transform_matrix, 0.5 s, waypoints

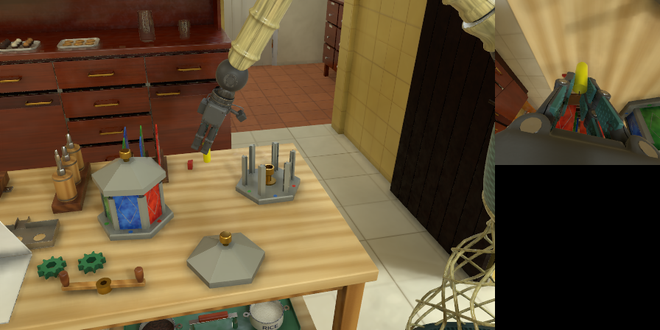R 850 -338 85, 40 -6 -91, 13 99 -1, 21. Camera 682 757 641, 3 -87 -50, -100 -3 0
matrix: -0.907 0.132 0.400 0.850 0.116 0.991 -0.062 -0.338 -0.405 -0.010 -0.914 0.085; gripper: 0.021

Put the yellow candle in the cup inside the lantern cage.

matrix: -0.907 0.136 0.399 0.789 0.120 0.991 -0.065 -0.300 -0.404 -0.011 -0.915 0.165; gripper: 0.015
